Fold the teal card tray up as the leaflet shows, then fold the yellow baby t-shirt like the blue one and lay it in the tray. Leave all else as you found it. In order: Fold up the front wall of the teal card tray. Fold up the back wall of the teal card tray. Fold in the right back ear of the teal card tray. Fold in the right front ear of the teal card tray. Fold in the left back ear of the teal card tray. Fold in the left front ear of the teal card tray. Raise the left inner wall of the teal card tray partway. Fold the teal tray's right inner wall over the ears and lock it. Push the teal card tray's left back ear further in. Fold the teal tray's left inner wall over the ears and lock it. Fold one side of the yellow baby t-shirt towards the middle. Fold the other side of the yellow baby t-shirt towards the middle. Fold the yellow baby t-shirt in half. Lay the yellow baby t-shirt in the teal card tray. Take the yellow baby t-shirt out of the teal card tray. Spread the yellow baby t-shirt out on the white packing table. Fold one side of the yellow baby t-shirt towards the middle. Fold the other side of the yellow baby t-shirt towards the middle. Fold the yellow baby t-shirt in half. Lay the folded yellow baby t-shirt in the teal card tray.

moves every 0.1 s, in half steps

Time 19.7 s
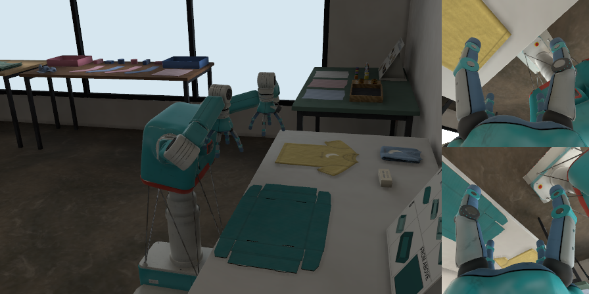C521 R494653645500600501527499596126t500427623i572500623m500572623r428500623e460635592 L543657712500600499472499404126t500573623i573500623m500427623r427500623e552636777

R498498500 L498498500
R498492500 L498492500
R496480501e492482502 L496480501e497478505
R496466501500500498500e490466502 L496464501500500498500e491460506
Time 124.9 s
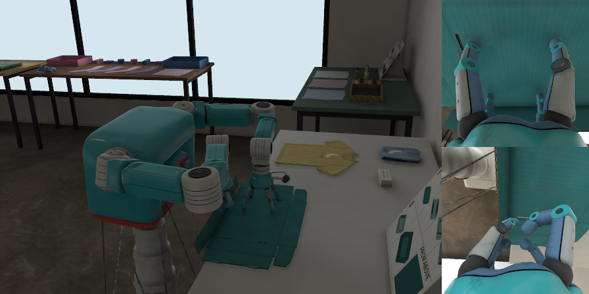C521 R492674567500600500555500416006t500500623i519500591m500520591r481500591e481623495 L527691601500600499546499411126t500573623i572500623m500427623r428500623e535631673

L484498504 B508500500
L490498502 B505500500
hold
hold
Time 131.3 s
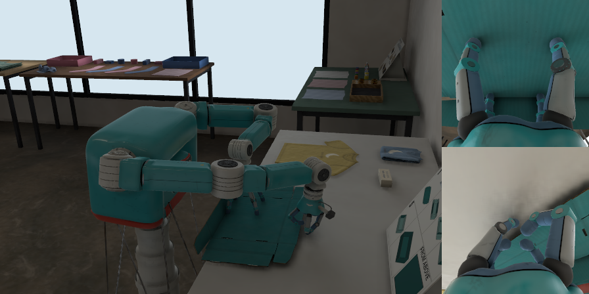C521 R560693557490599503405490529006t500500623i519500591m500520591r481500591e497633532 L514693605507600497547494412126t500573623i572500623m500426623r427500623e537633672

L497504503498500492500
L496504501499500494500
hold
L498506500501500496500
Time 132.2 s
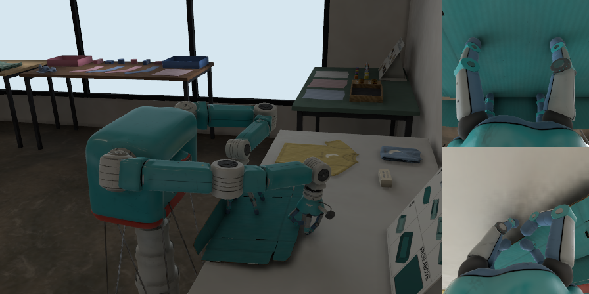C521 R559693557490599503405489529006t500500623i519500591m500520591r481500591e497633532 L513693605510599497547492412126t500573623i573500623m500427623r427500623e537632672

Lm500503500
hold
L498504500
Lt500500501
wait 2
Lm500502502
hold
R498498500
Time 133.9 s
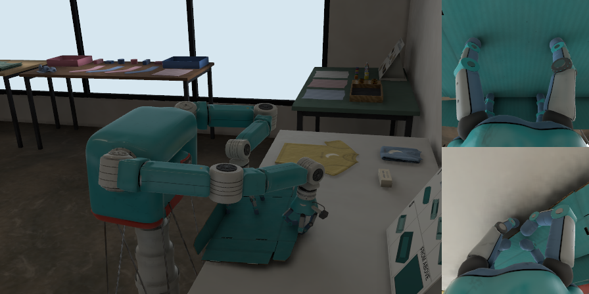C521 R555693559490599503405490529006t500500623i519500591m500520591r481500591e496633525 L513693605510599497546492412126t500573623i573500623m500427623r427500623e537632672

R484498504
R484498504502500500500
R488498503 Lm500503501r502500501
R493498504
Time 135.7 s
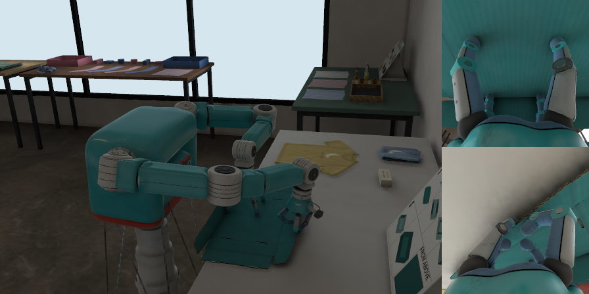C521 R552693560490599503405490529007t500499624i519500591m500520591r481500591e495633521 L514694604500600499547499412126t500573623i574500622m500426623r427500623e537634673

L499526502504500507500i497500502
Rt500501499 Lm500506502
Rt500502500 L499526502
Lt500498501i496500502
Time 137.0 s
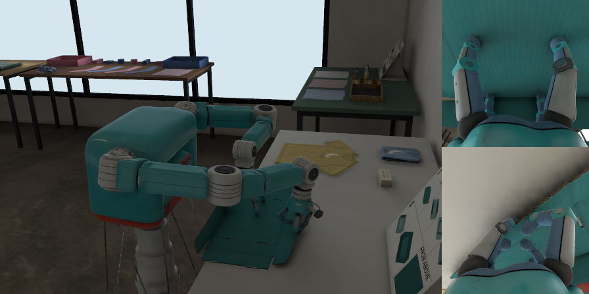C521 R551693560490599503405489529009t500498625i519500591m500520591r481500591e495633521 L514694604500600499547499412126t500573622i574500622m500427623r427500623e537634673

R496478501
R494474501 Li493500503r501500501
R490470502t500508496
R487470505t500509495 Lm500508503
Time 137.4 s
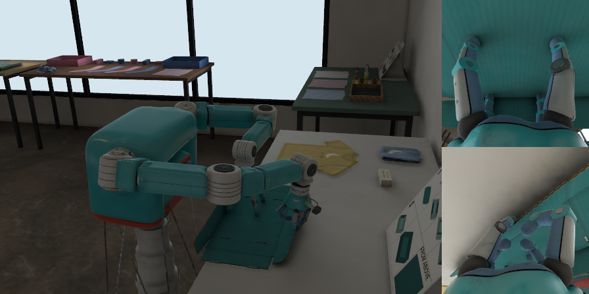C521 R550690560490599503405490529010t500496625i519500591m500520591r481500591e494631519 L514694604500600499547499412126t500573623i574500622m500426622r427500623e537634673

R485472506
R481476507t500510495 Lt500497501i492500503
R477478508t500510494
R473480509t500511493 Li492500504m500508504
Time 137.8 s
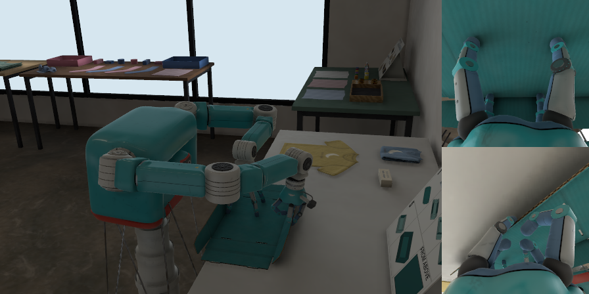C521 R546685562491600503405490529011t500495626i519500591m500520591r481500591e494629516 L514694604500600499547499412126t500573623i574500622m500426623r427500623e537634673

R471484509t500512493 Li491500504m500509504
R469488510t500514492
R470494512t500514492 Lt500496501
R470498512t500515491
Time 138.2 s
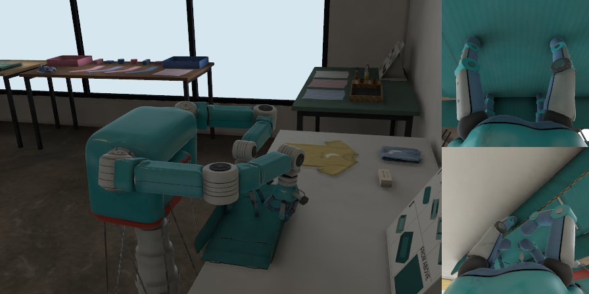C521 R541683563491600503405491529010t500496625i519500591m500520591r481500591e492627512 L514694604500600499547499412126t500573623i574500623m500427623r427500623e537634673

R471500509t500515490 Li491500503
R473504509t500515490 Lt500496502m500509503
R479504507t500515490 Li490500503
R489504505
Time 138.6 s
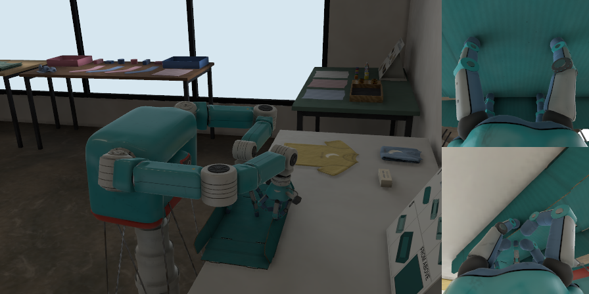C521 R536683565491600503405491529004t500502622i519500591m500520591r481500591e492627510 L514694604500600499547499412126t500573623i574500623m500427623r427500623e537634673

Lr501500500
hold
Rt500507495 Lt500495502i489500504
Rt500506496
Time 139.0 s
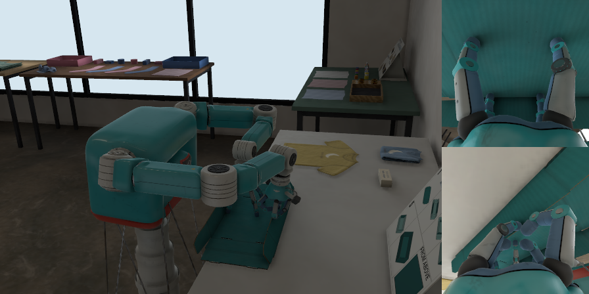C521 R536683565491600503405491529000t500506620i519500591m500520591r481500591e492627510 L514694604500600499547499412126t500573623i574500623m500427623r427500623e537634673

R494504501t500505496
R491506504t500504497 Lm500510503
R489508505
R487510505500500502500t500503498 Li488500504
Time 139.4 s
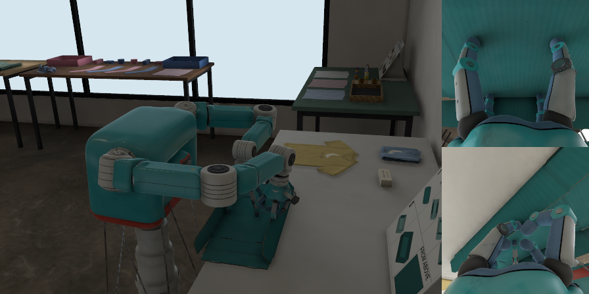C521 R535684565491600503405491529001t500505620i519500591m500520591r481500591e491627510 L514694604500600499547499412126t500573623i574500623m500427623r427500623e537634673

R487510505t500502499
R488512503t500501499
R488512503t500501500
Rt500500501
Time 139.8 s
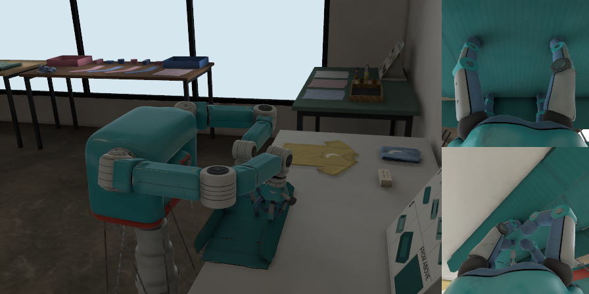C521 R533685566491600503405491529003t500503621i519500591m500520591r481500591e491628509 L514694604500600499547499412126t500573623i574500623m500427623r427500623e537634673

R504500499500500500500t500500501
R506500499500500502500 Li487500505
Rt500500499 Lt500494502m500511504
hold
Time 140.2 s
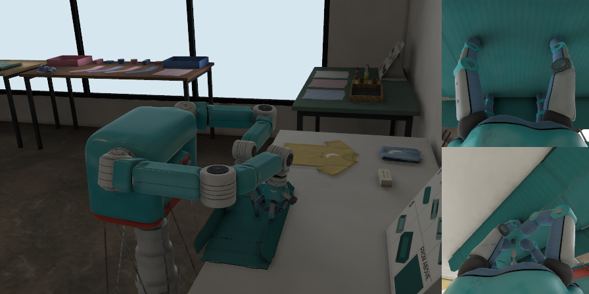C521 R533684566491600503405490529003t500503622i519500591m500520591r481500591e491628509 L514694604500600499547499412126t500573623i574500623m500427623r427500623e537634673

hold
Rt500498501
R502506500t500498501 Li486500504
R510504498t500497501 Lr502500501
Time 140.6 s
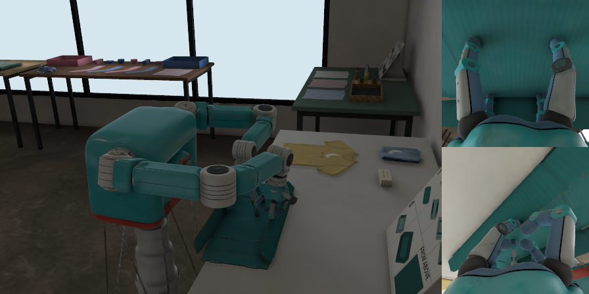C521 R534684565491600503405490529004t500502622i519500591m500520591r481500591e491628509 L514694604500600499547499412126t500573623i573500623m500427623r427500623e537634673

R521502493t500497502
R536500487
R545500482
R546504476497500497500
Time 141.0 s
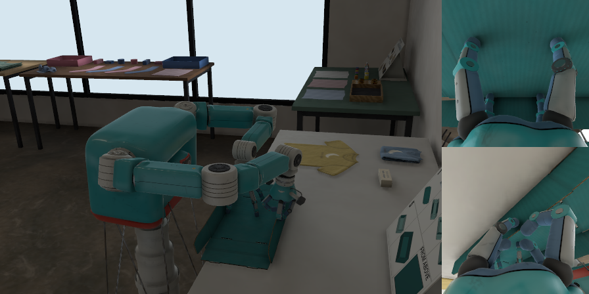C521 R539683564490599504405490529007t500499623i519500591m500520591r481500591e492628512 L514694604500600499547499412126t500573623i574500623m500427623r427500623e537634673

R538508470496500493500
R525508461498502492500 Li485500505m500512504
R513508451498502492500t500501500 Lt500493503
R503506448498502492500
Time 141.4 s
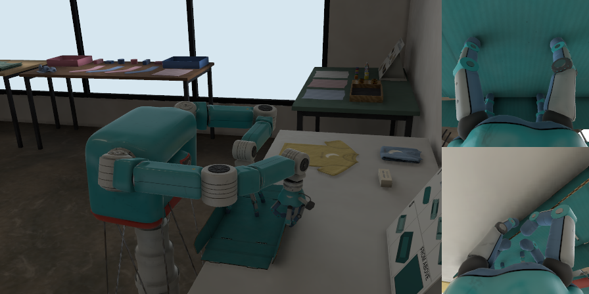C521 R546685555496600502405495530007t500499624i519500591m500520591r481500591e491628510 L514694604500600499547499412126t500573623i573500623m500427623r427500623e537634673

R498504449499504494500
R493504448499504496500 Lt500493502
R489504449499502496500
R487504450500504498500 Li484500505
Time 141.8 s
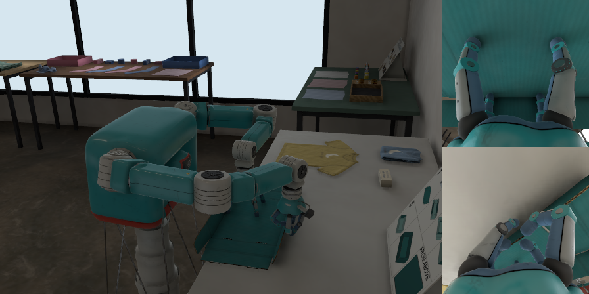C521 R545686544500600501405500532006t500500624i519500591m500520591r481500591e487628500 L514694604500600499547499412126t500573623i573500623m500427623r427500623e537634673

R486504452
R484506452500504500500
R482506453500504500500
R478506454500504500500
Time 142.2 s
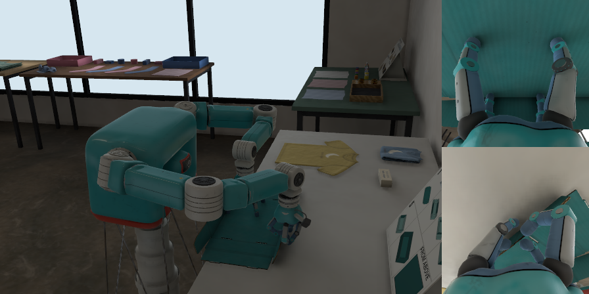C521 R541687534501600501406500535006t500500624i519500591m500520591r481500591e482628492 L514694604500600499547499412126t500573623i573500623m500427623r427500623e537634673

R479506456500504500500
R483504465 Lt500492503
R486502477500502502500
R493502489
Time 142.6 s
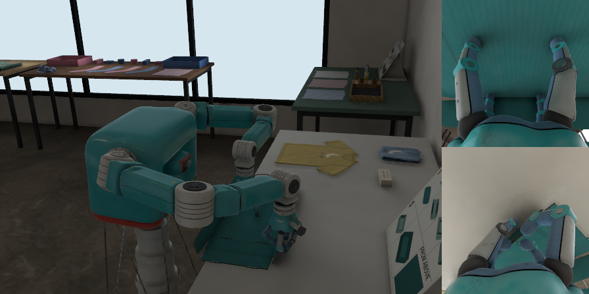C521 R537688526501600501407500537006t500500624i519500591m500520591r481500591e477628486 L514694604500600499547499412126t500573623i573500623m500427623r427500623e537634673

Li483500505
Lm500513505
R502498500
Lm500513504
hold
R504500499
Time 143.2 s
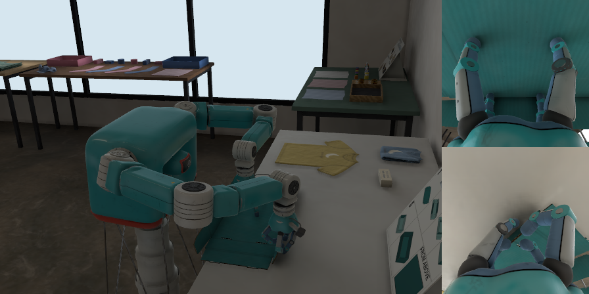C521 R536688526500600501407500537006t500500624i519500591m500520591r481500591e476628486 L514694604500600499547499412126t500573623i573500623m500427623r427500623e537634673

R506502499
Li483500505
Lt500491503
hold
hold
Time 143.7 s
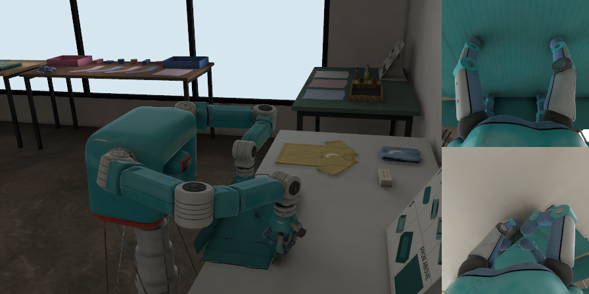C521 R537688526500600501407500537006t500500624i519500591m500520591r481500591e477628486 L514694604500600499547499412126t500573623i573500623m500427623r427500623e537634673

R496496499500502500500
R489492499500504500500 Li482500504
R482488501500510500500
R475486506500516500500
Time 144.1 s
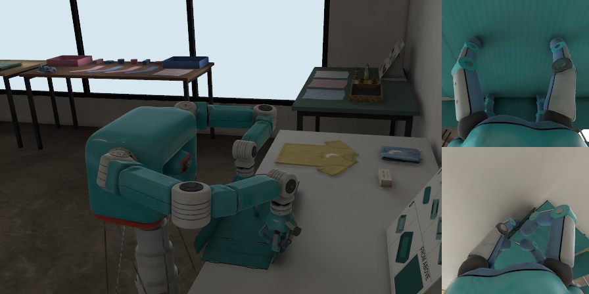C521 R534687526500600501409500542006t500500624i519500591m500520591r481500591e475627484 L514694604500600499547499412126t500573623i573500623m500427623r427500623e537634673

R471486509500518500500 Li482500505r503500501
R468486512500522500500
R469488516500524502500t500500499
R471490517500526502500
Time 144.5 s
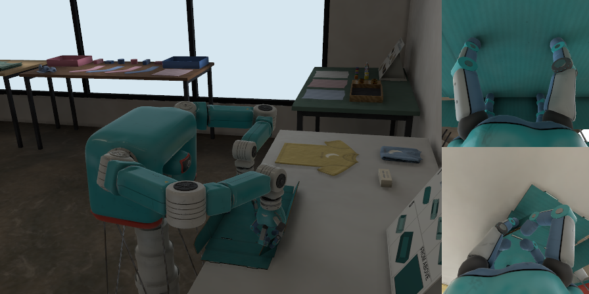C521 R527684529500600500418500557007t500499624i519500591m500520591r481500591e472625482 L514694604500600499547499412126t500573623i573500622m500427623r427500623e537634673

R475490523500528502500t500501499 Lt500491504i482500506
R478490526500528500500t500502499
R483490529500528500500
R487492530500530500500 Lt500491503
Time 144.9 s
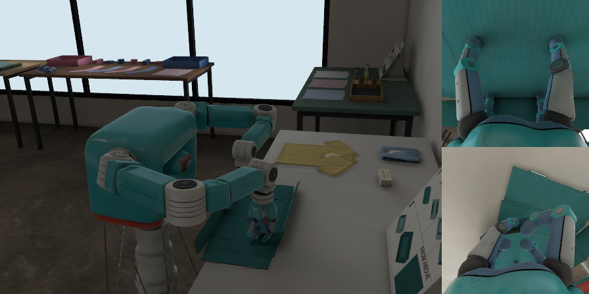C521 R522682534501600500432500573007t500499623i519500591m500520591r481500591e472624482 L514694604501600499547499412126t500573624i572500623m500427623r427500623e537634673

R492492533500530502500t500502499
R496490534500528502500
R501492537500528500500 Lm500514504
R505494536500528500500 Lt500491502
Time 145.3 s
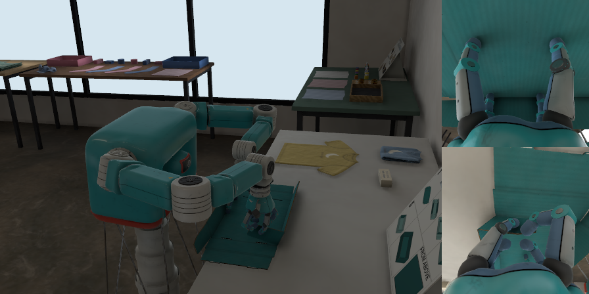C521 R521681542500600500449500586006t500500623i519500591m500520591r481500591e475623485 L514694604501600499547499412126t500573624i572500623m500427623r427500623e537634673

R511496534500526500500 Li483500505
R515496535500522500500
R519496534500518500500
R522498532502516500500
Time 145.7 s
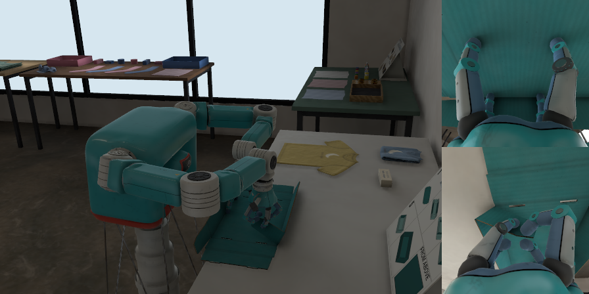C521 R524680549500600500463500593006t500500623i519500591m500520591r481500591e480623491 L514694604500600500547499412126t500573623i572500623m500428623r427500623e537634673

R521500526502514500500 Lr503500502
R519502518500510500500
R513500509 Lm500513504
Lt500491503
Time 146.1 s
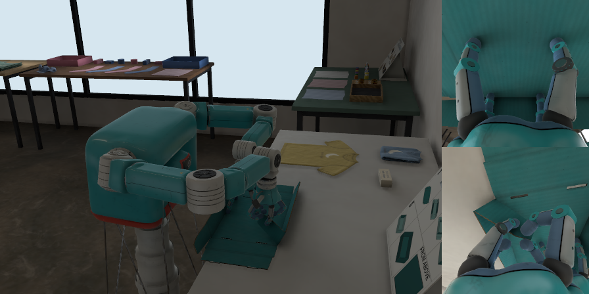C521 R527680553500600500469500595006t500501623i519500591m500520591r481500591e484624495 L514694604500600500547499412126t500573623i572500623m500428623r427500623e537634673

Lm500512504
R502500500
hold
Lm500511504r503500501
R500500498
R496498493500492500500t500500501 Lt500491504i484500505
R490496486500482500500
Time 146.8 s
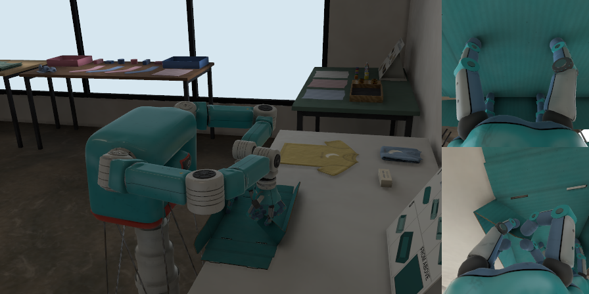C521 R527680552500600500467500594005t500501623i519500591m500520591r481500591e483624494 L514694604500600500547500412126t500573623i572500623m500428624r427500623e537634672

R482494478500472500500
R478494470500466500500t500499500
R479496466500462502500 Lm500510504
R482498463500462502500
